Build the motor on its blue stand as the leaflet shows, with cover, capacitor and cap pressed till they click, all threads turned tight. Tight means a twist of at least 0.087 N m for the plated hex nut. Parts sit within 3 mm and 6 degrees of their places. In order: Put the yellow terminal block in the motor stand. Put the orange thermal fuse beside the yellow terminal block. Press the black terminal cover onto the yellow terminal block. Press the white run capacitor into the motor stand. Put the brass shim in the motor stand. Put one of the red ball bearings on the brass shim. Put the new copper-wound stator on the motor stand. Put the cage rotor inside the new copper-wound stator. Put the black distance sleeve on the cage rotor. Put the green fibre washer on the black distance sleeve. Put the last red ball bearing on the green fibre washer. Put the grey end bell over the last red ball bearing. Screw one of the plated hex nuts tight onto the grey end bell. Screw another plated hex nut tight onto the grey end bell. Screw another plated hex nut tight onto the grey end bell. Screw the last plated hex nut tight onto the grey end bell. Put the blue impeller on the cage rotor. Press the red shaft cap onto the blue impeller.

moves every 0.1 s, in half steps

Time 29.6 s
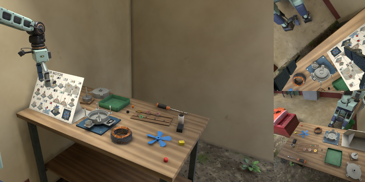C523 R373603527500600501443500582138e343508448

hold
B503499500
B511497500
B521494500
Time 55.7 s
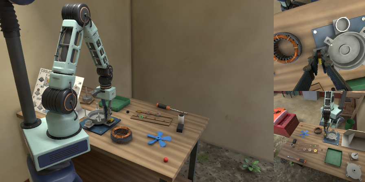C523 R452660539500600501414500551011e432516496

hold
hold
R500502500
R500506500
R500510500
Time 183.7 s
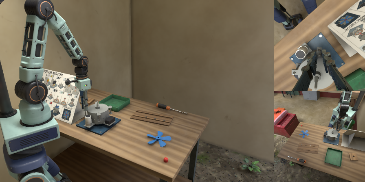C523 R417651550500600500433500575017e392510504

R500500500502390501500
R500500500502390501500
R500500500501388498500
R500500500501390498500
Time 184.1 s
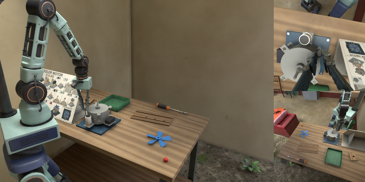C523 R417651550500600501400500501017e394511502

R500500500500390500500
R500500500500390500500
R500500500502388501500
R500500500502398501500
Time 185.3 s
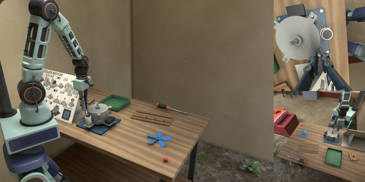C523 R417651550500600500457500410010e398511500

hold
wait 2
R500500500500548500500
R500500500500594500500
R500500500500608500500
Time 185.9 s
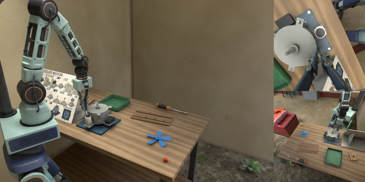C523 R417651550500600501429500430009e396511501

R500500500498610499500
R500500500497612500500
R501500498499610502500
R500500500500608500500
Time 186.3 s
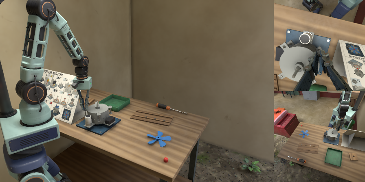C523 R418651550499600501401499516009e394511502

R498500499498612499500
R498500499498610499500
R498500499500610500500
R498500499500610500500
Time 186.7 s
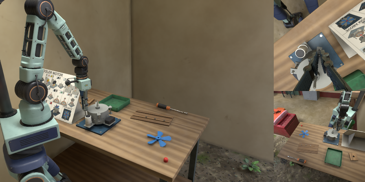C523 R418651550500600501446499584009e392510504

R498500499499610502500
R498500499499610502500
R498500499500608500500
R498500499500610500500
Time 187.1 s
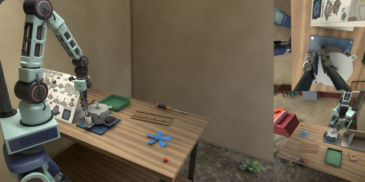C523 R418651550500600501526499596009e390510505

R499500502499610502500
R499500502499612502500
R499500502498610499500
R499500502498610499500
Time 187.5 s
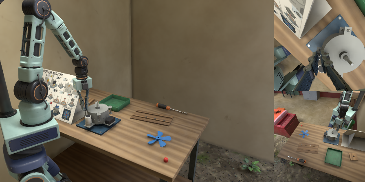C523 R417651550500600500590500544009e388511506

R499500502500604500507
R499500502500562500500
R500500500500522500500
hold
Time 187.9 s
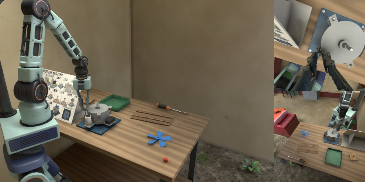C523 R417651550500600500600500507017e386511507

R500500500500492500500
R500500500500452500500
R502500501500412500500
R502500501502394501500
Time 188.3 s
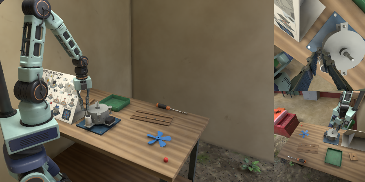C523 R417651550500600500587500549016e387511507

R500500500502388501500
R498500499500388500500
R500500500500390500500
R500500500502388501500
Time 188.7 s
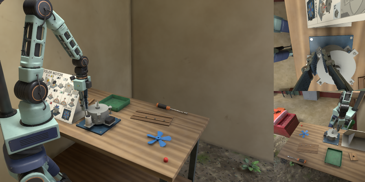C523 R417651550500600500531500595016e389511505

R500500500502390501500
R500500500500392500500
R500500500500390500500
R500500500502390501500
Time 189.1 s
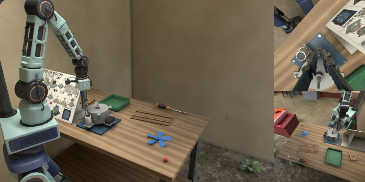C523 R417651550500600500442500581016e391511504

R500500500502390501500
R500500500501390498500
R500500500501388498500
R500500500500390500500
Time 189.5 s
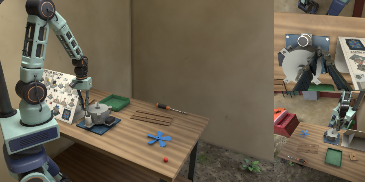C523 R417651550500600501401500511016e393511503

R500500500500390500500
R500500500502390501500
R500500500502388501500
R500500500500390500500
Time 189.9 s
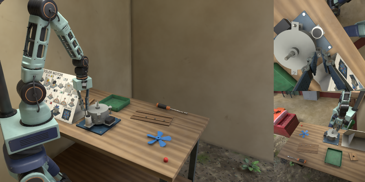C523 R417651550500600501425500434016e396511501

R500498500500398500500
R500498500500436500500
R501500498500478500500
hold
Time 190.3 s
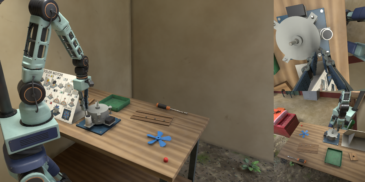C523 R418651550500600500457500410017e398511500

R500500500500500500491
hold
hold
hold
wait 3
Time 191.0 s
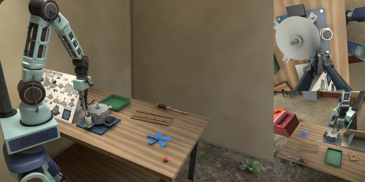C523 R417651550500600500457500410010e398511500

hold
hold
R500500500500500500497
hold
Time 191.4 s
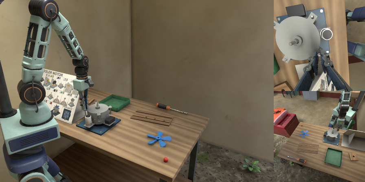C523 R417651550500600500457500410009e398511500

hold
R500500500500546500500
R500500500500594500500
R500500500500612500500
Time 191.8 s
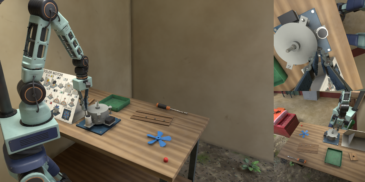C523 R417651550500600501428500430009e396511501

R500500500500610500500
R500502500498610499500
R500502500497610500500
R500502500499610502500
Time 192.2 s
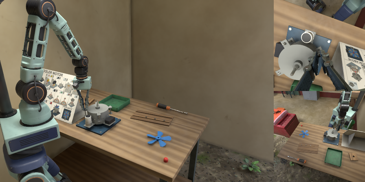C523 R417651550500600500400500506009e394511502

R500500500500610500500
R500502500498610499500
R500502500500610500500
R500502500500612500500
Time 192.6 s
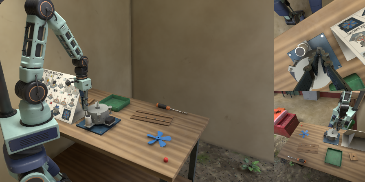C523 R417651550500600501438499579009e392510504

R500500500499610502500
R500500500499612502500
R500500500498608499500
R500500500498608499500
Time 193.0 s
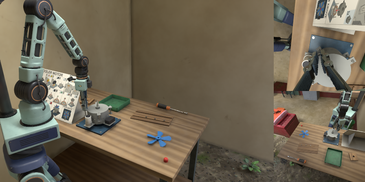C523 R417651550500600501517499599009e390510505

R500500500500610500500
R500500500500610500500
R500500500500612500500
R500500500500612500500
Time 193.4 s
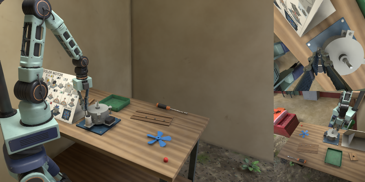C523 R417651550500600501584500554009e388510506

R500500500498602499508
R500500500498564499500
R500502500500522500500
hold
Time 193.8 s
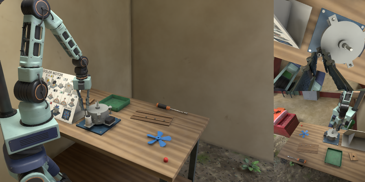C523 R417651550500600500600500507017e386511507

R500500500500492500500
R500500500500452500500
R500500500500412500500
R500500500500394500500
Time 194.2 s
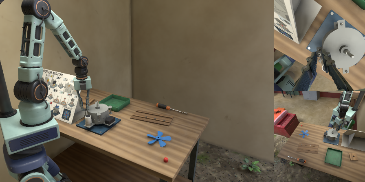C523 R417651550500600500592500540017e387511506

R500500500502390501500
R500500500502390501500
R500500500500388500500
R499500502500390500500
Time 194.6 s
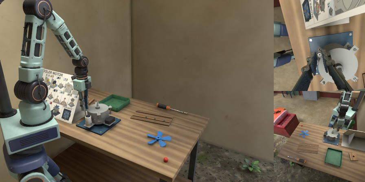C523 R417651550500600501531499595017e389510505

R499500502500390500500
R500500500500390500500
R500500500502392501500
R500500500502390501500
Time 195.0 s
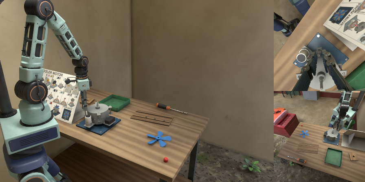C523 R417651550500600501450499587017e391510504

R501500498500390500500
R500500500500390500500
R500500500502392501500
R500500500502388501500
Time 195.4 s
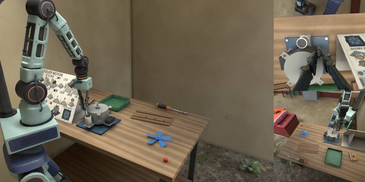C523 R417651550500600500405499531017e394511503

R500500500501390498500
R500500500501392498500
R500500500500388500500
R500500500500390500500
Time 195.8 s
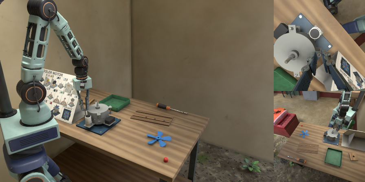C523 R417651550500600501413500451017e396511501

R500500500502398501500
R500500500502434501500
hold
R500500500
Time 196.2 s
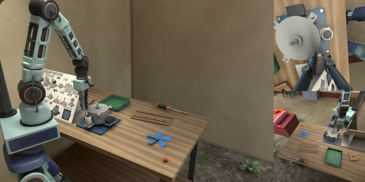C523 R418651550499600501457500410017e398511500

R500500500500500500490
hold
R500500500
hold
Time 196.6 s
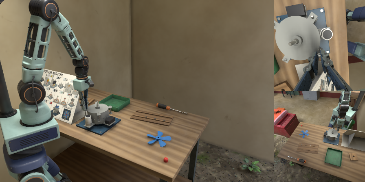C523 R417651550499600501457500410010e398511500

hold
hold
R500500500498548499500
R500500500498594499500
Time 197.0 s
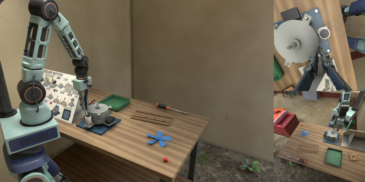C523 R417651550500600500436500423009e397511501

R500500500500608500500
R500500500500610500500
R500500500500610500500
R500500500499612502500
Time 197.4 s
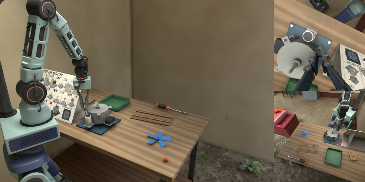C523 R417651550500600501400500496009e394511502

R500500500499610502500
R500500500497610500500
R500500500498610499500
R500500500500610500500
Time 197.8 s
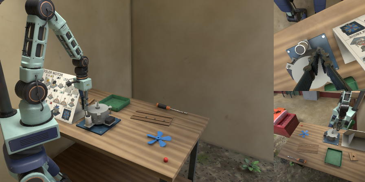C523 R418651550500600500423500563009e392511504

R500500500500610500500
R500500500500612500500
R500500500500612500500
R500500500499608502500
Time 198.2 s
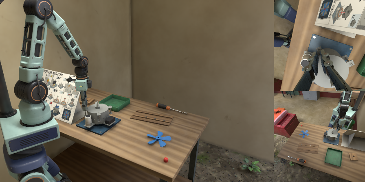C523 R418651550500600501496499600009e390510505

R500500500499592502500
R499500502498574499500
R499500502498554499500
R500500500500536500500
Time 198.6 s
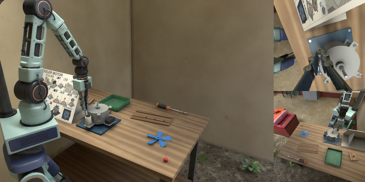C523 R417651550500600500552500585009e389511506

R500500500500522500500
R500500500500512500500
hold
R499500502500502500500
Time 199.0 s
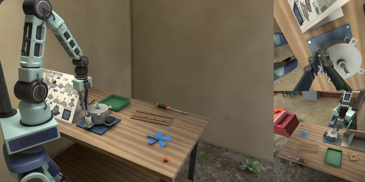C523 R417651550500600500561500579009e389511506

hold
hold
R500500500500500500510
hold
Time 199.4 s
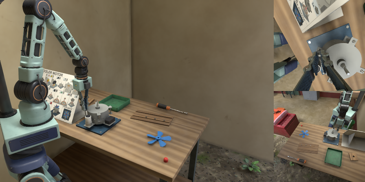C523 R417651550500600500562500579013e388511506

R500498500
hold
hold
hold
R500478500
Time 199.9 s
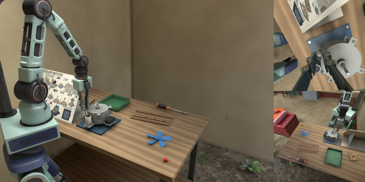C523 R417651550500600500562500579020e388510506

R504452501500498500500
R522428503500494500500
R549422510500488500500
R582446516500480500500
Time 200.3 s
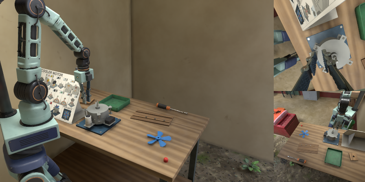C523 R423637551500600501558499582019e385508497

R605476521500474500500
R616504523500472500500
R615520520500472500500
R614530519500472500500
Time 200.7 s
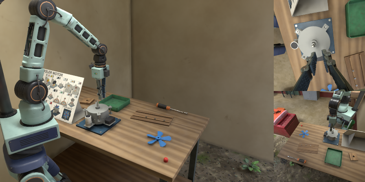C523 R444635555500600501542500591019e396512507

R613536521500472497500
R611542520500472497500
R611546520501472498500
R608550520502472497500
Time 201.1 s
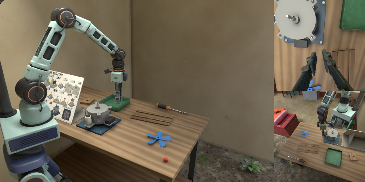C523 R471644559499600499519501598019e414523519

R607550522502474497500
R605552521501474498500
R604558520501474498500
R599560519502476497500
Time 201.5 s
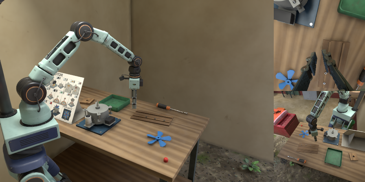C523 R494655563499600499499501600019e432539524

R595558518502476497500
R573552515502482497500
R546540511501488498500
R520520507
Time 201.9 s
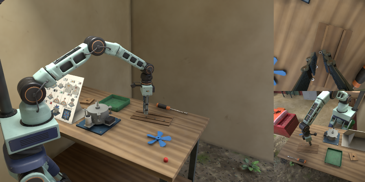C523 R511666566500600500485500599019e444556527

R506506502
hold
R500500500
hold
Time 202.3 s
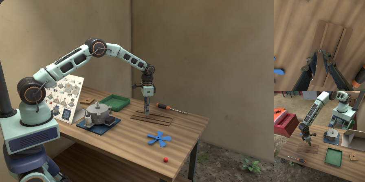C523 R511667566500600500485500599019e444557527

R499510502
R496520502501502498500
R497524500
R500522500
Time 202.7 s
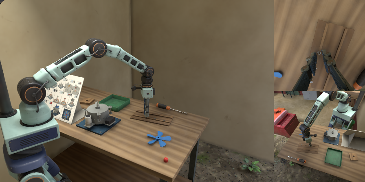C523 R511671567501600500486500599019e444558527

R502516501
R502512501
R500506500
hold
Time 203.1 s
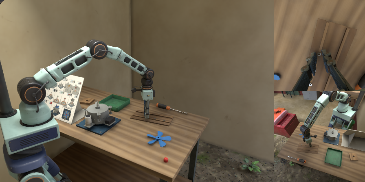C523 R511673567501600501486500599019e445560528

hold
R500500500500500500488
hold
hold
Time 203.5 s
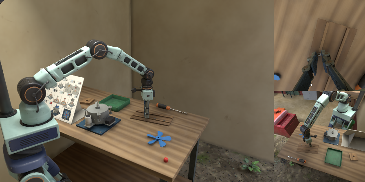C523 R511673567501600501486500599010e445560528

hold
hold
hold
R496482499500494500500
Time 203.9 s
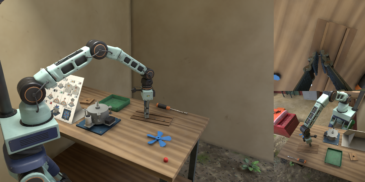C523 R511673567501600501485500599009e445560528

R488462499500482500500
R473454496500460500500
R460460494499438502500
R453466494499426502500
